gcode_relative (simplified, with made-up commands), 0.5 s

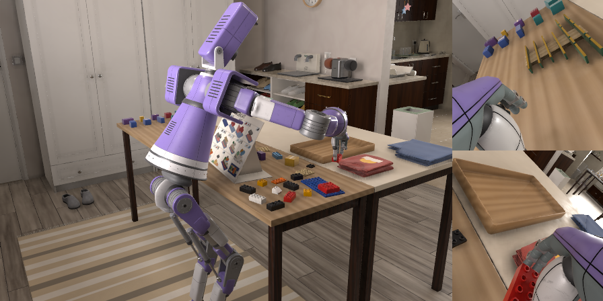R 578 -235 894, 0 0 -100, 87 50 -1, 58, tips 15 11 124, 23 84 126, 6 84 125, -10 43 56. L 378 701 888, 0 0 -100, 21 -98 0, 96, tips 15 12 123, 21 -106 124, 4 -106 125, -13 -107 122. Base. Camera -784 -1494 1498, 50 81 -30, 85 -53 -3

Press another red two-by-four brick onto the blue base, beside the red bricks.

T1 G91 G1 X0.0 Y0.0 Z0.0 A0.0 B0.0 C0.0 S42.7
T1 M100 (thumb) 0.0 -1.6 1.0
M100 (base) -24.2 13.4 -4.1
